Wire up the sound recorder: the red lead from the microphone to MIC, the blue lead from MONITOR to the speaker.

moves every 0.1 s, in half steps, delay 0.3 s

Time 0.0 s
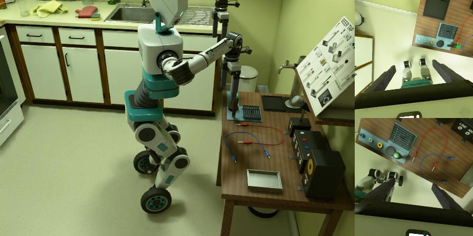C535 R564705596500600500523500403128e507655550 L561679694500600500522500403128e517624753

hold
B500500498
B500500494
B500500488
B500500482
B500500477
B500500471
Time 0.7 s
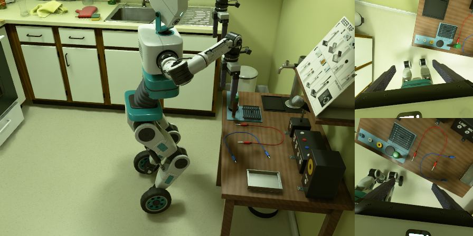C535 R563705595500600500521500402128e506655550 L561679693500600500521500402128e517624753

R498500499 B500500465
B500500459
L499500497 B500500454
B500500450
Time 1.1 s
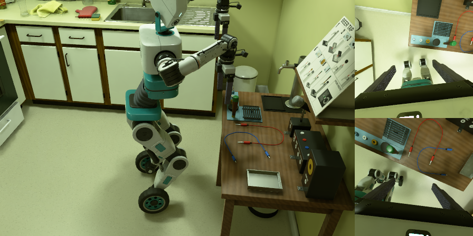C535 R556705588500600500514500401128e497655548 L562679686500600500513500401128e522624750

B500500445
B500500441
R498500499 B500500436
B500500432
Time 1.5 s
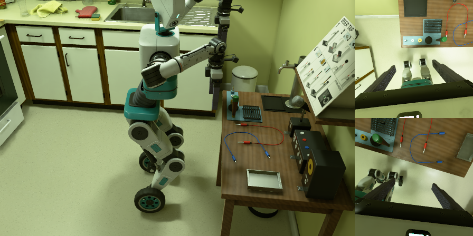C535 R544705578500600500501500400128e479656545 L562679674500600500501500400128e532624741

B500500429
B500500426
B500500424
B500500421
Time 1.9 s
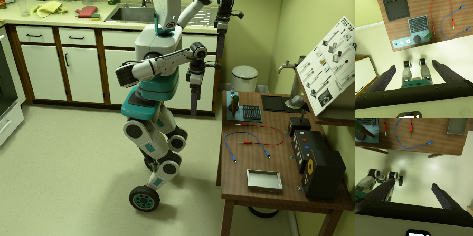C535 R520705564500600500480500402128e453656546 L559679653500600500479500402128e543624728

B500500419
R498500499 B500500417
B500500416
B500500415
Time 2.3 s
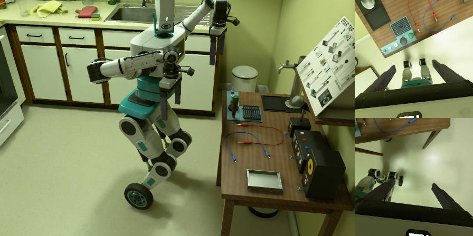C535 R492705555500600500457500410128e423656553 L551679633500600500457500410128e552624710

B500500415
B500500416
B500500416
B500500417
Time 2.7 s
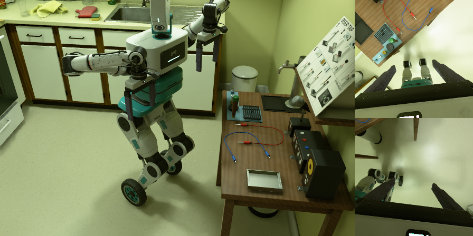C535 R459705553500600500435500424128e392656569 L536679614500600500435500424128e558624687

B500500418
B500500420
B500500422
B500500424
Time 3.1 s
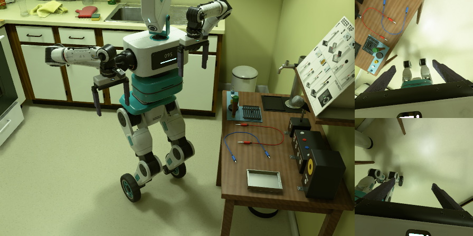C535 R428705559500600500418500442128e367656592 L518679599500600500418500443128e557624664

B500500427
B500500431
B500500435
B500500438
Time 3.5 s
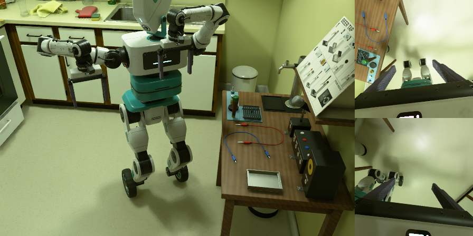C535 R401705572500600500407500463128e349656619 L498679589500600500407500464128e551624644

R501500498 B500500442
B500500447
B500500453
B500500458
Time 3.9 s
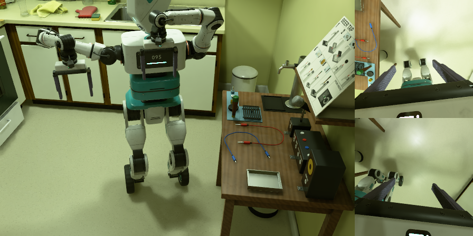C535 R382705588500600500402500482128e340656644 L480679585500600500401500483128e543624628

B500500462
B500500467
B500500474
B500500480
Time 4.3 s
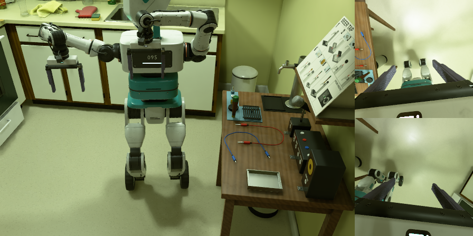C535 R370705601500600500400500496128e337656663 L467679585500600500400500497128e535624617

R503500499 B500500485
L503500499 B500500491
hold
B505500499
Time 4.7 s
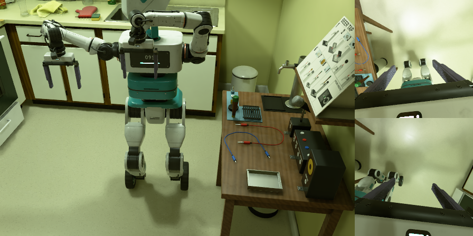C535 R365705608500600500400500504128e336656674 L460679585500600500400500504128e529624612

B512500500
B521500500
B529500500
R499500497 B536500500
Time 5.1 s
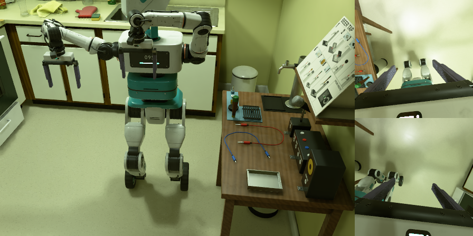C535 R364705608500600500400500505128e336655676 L459679584500600500400500505128e529624610

B543500500
B549500500
B554500500
B559500500
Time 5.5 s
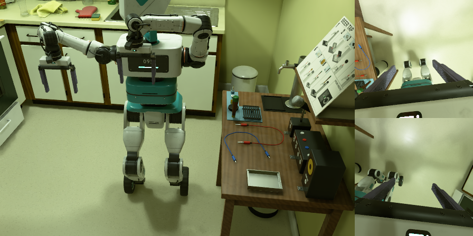C535 R363705594500600500400500505128e335655664 L459679571500600500400500505128e528624599

B564500499
B567500499
B569500500
B570500500
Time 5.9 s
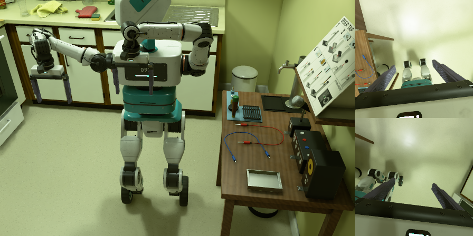C535 R362705573500600500400500505128e334655641 L457679550500600500400500505128e527624575

B570500500
B570500500
B568500500
B566500500
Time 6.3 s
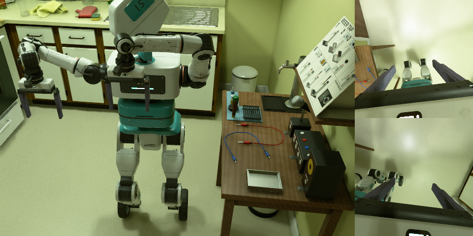C535 R360705540500600500400500505128e332655611 L455679515500600500400500506128e525624545

B562500500
B558500500
B553500500
B548500500
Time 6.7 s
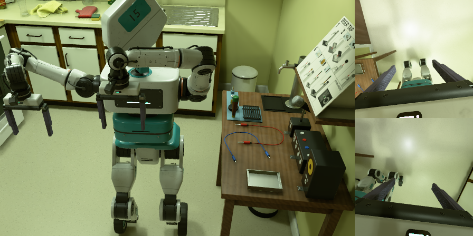C535 R359705510500600500400500505128e331655581 L454679486500600500400500505128e523625515

B541500500
B534500500
B526500500
B518500500
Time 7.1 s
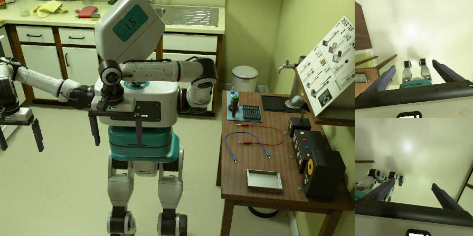C535 R358705489500600500400500505128e329655557 L453679465500600500400500505128e522625491

B510500500
B504500501
B500500506
B500500514
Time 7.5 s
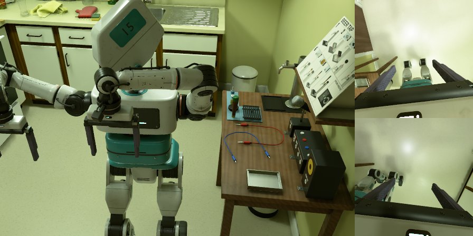C535 R357705477500600500400500505128e329655545 L452679453500600500400500505128e521625479

B500500523
R501500498 B500500532
R503500499 B500500540
B501500547
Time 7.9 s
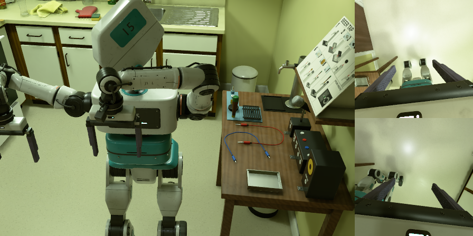C535 R359705474500600500400500502128e329655541 L455679453500600500400500503128e523625480

R501500498 L503500499 B501500554
B500500561
B500500566
B500500571
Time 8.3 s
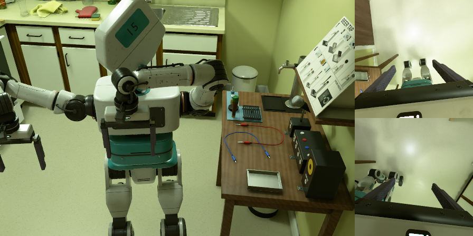C535 R369705461500600500401500489128e330655526 L467679452500600500401500490128e530624487

R501500498 B500500575
B500500578
B500500580
B500500581
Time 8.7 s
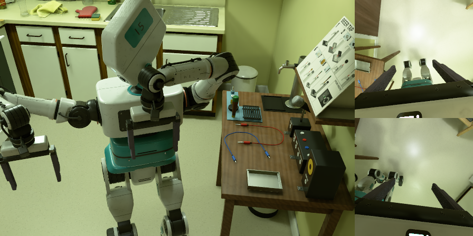C535 R389705443500600500405500469128e337655500 L486679455500600500405500469128e540625502

B500500581
B500500581
B500500580
B500500578
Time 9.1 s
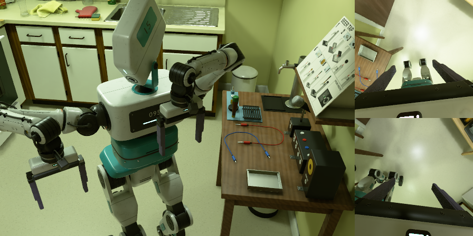C535 R412705430500600500414500449128e352654471 L505679462500600500413500450128e549625522

B500500574
B500500569
B500500564
B500500559
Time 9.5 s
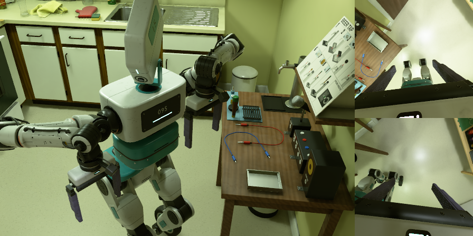C535 R445705421499600500431500428128e373654447 L525679477500600500430500428128e552625544

B500500553
B500500546
B500500538
R498500499 L498500499 B500500530
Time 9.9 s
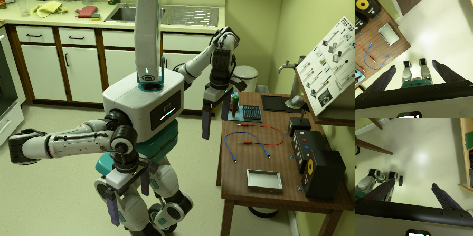C535 R469705420499600500446500416128e394654431 L537679490500600500445500416128e550625562

B500500522
B500500513
R497500501 L499500497
hold
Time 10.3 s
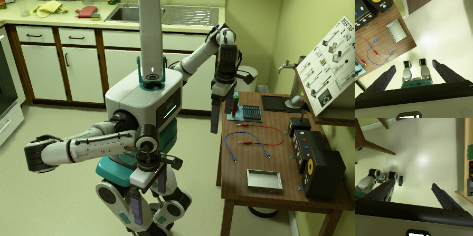C535 R481705421500600500454500411128e408655424 L542679498500600500454500411128e547625572

hold
hold
L502502501500502500490
L507514511499516497500
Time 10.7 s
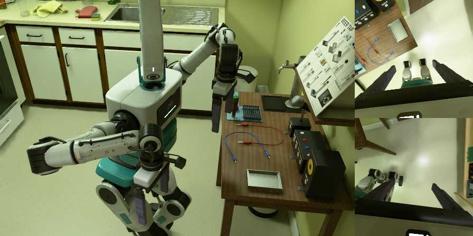C535 R484705422500600500456500410128e411655422 L543679500500600500456500410128e547625574

L516528523497530494475
L527540534495542493500
L531546539492552493460
L532552544491558492500e542532571
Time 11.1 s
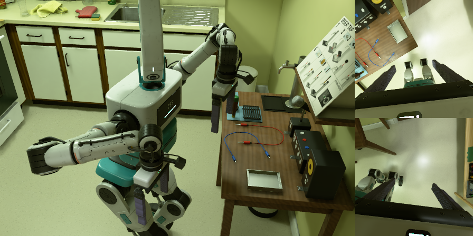C535 R484705422500600500456500410128e411655422 L544681501501600499449500414128e548625575

L533556547492562493486e542538575
L534558550491564495500e542548575
L534558550493562496488
L534558550493562496500
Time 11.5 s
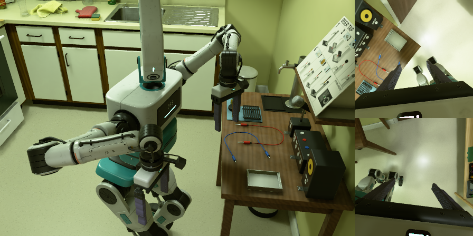C535 R484705422500600500456500410128e411655422 L551692510506599492419500441078e556631588

L533556551494564499490
L533558551496564500500
L533560551496564500492e511560562
L532558553497564501500
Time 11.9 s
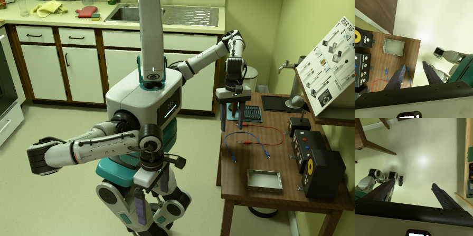C535 R484705422500600500456500410128e411655422 L558705521502599483401500486052e565643604

L532556556495562501494
L534558557494562503500
L535558555493564505496
L533556554489564507500e491546539
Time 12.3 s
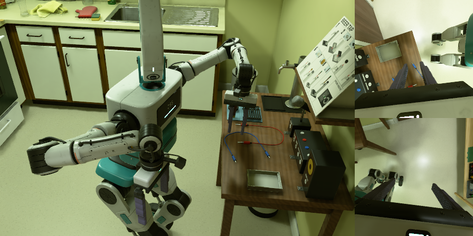C535 R484705422500600500456500410128e411655422 L565717532493598481406500533036e568657619

L533556554487562511500e492540530
L535554555488560514500e498538515
L535554555487560518500e506534497
L534552552491560520500
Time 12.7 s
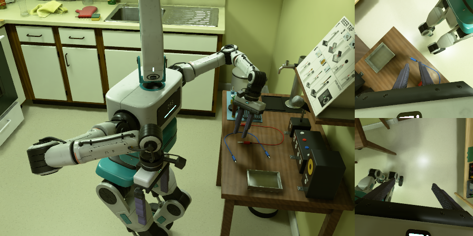C535 R484705422500600500456500410128e411655422 L573730544478595480431500573033e567670629

L534552552492558521500
L534546550494554518500
L531542546498548511500
L527534537500540504500
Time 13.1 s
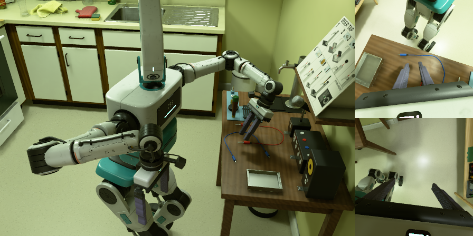C535 R484705422500600500456500410128e411655422 L581742556456589487470499595033e568677629

L521526528500530500500
L512514516501516498500
hold
hold
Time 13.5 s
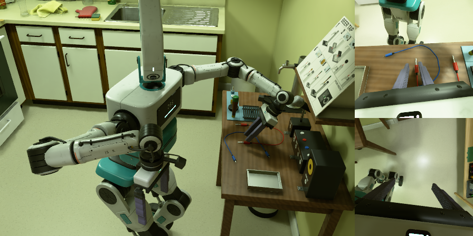C535 R484705422500600500456500410128e411655422 L587750566446584501503500600033e572683620

hold
L500500500500500500500
hold
hold
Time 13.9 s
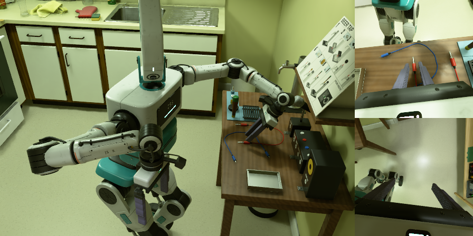C535 R484705422500600500456500410128e411655422 L588751567447585504507500600033e573683619

L500518500500500500495
L498536499500500500493
L497538501e503508495
L498526499
L500512500
hold
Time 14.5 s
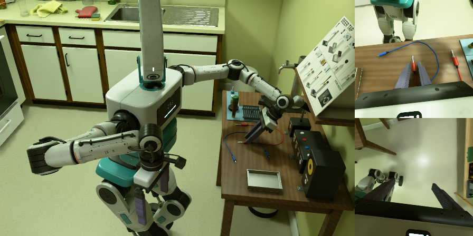C535 R484705422500600500456500410128e411655422 L588756567447585504507500600026e573685618

hold
L500502500500500500475
hold
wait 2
L500502500
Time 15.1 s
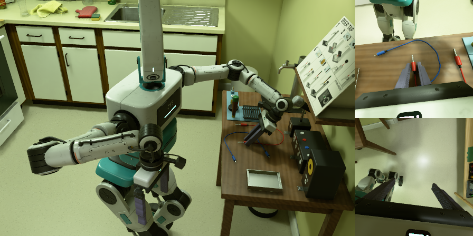C535 R484705422500600500456500410128e411655422 L587758567447585504507500600025e573685618

hold
hold
hold
L505478503499486497500
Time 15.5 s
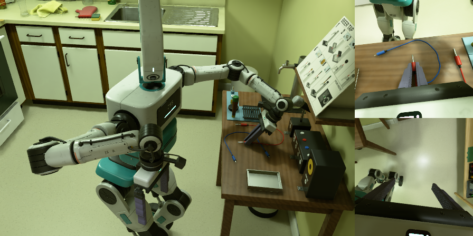C535 R484705422500600500456500410128e411655422 L587758567447585504507500600014e573686618

L513456505501472494500
L518452508502460489500
L520464509503450483500
L523474509505444480500
L524482511508444479500
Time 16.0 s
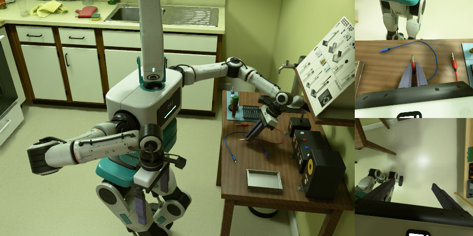C535 R484705422500600500456500410128e411655422 L589753568450587497493499600014e572684622

L526486511509442480500e471484546
L528488512511440481500e474484538
L529492514512440484500e480488527
L529494514511440488500
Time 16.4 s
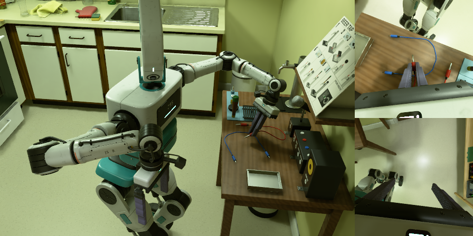C535 R484705422500600500456500410128e411655422 L594748570468593484453499588014e565681635

L531494514511438493500
L530496515509436496500
L532496516506436497500
L532498516505438499500
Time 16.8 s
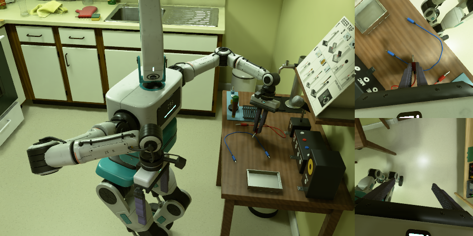C535 R484705422500600500456500410128e411655422 L601746573487597482419500558014e560678642

L534500517503438499500
L533500519500436500500
L533500519497436498500e489494512
L533502519495436497500
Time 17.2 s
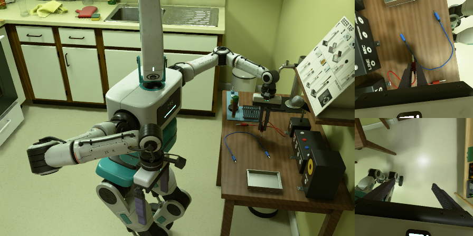C535 R484705422500600500456500410128e411655422 L608745576497598483401500514014e559678643

L532502521490436497500
L531502522489438496500
L529502521486440492500
L529504521486440488500
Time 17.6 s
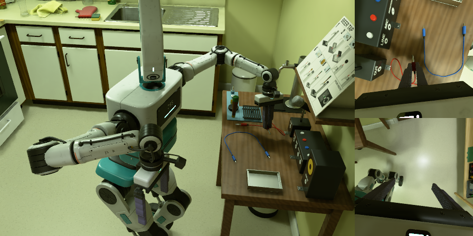C535 R484705422500600500456500410128e411655422 L615745580507598481406500466014e557678646

L528504523486440485500
L526504522485440482500
L527506520486442480500
L528506519489446480500
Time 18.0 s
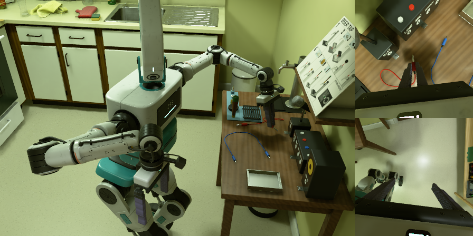C535 R484705422500600500456500410128e411655422 L622746585524595478431501427014e552680651

L529508514493452484500
L529508510495460488500
L529510505498470492500
L524510502500478496500
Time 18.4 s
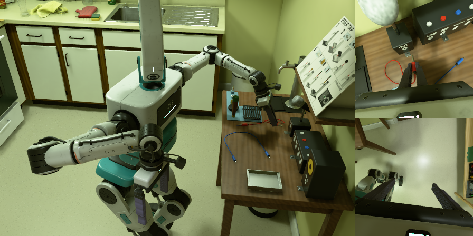C535 R484705422500600500456500410128e411655422 L628747590546588484467500405014e546682656

L514504499501488498500
hold
hold
hold
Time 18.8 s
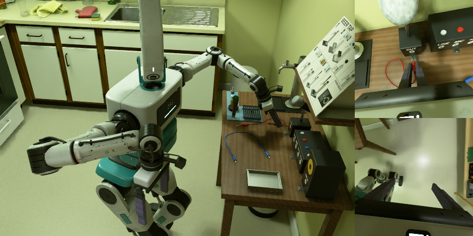C535 R484705422500600500456500410128e411655422 L634749591552585493488500401014e550682653

L500500500499500502500
hold
L500500500
hold
hold
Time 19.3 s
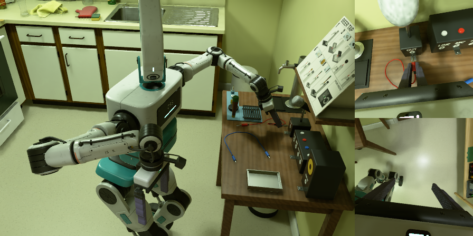C535 R484705422500600500456500410128e411655422 L634749591552585494488500401014e551682652

L503500499501500498500
L507500500
L508500498
L510500499
L510500499e504492493
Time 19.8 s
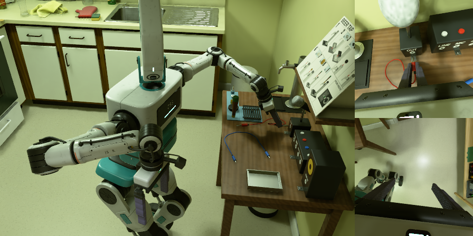C535 R484705422500600500456500410128e411655422 L634749590553585494488500401014e551682652

L510500499
L513498498
L512500500
L510498499
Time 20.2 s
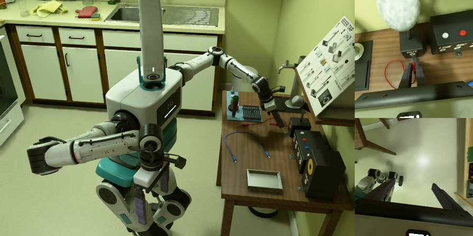C535 R484705422500600500456500410128e411655422 L636749590553585494488500401014e552681651

L510498499501498498500
L512500500
L512500500
L514500499
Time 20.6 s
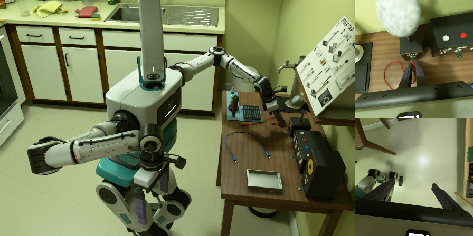C535 R484705422500600500456500410128e411655422 L638749590552585494488500401014e553681650

L517500498
L514498499
L514498499
L519498499
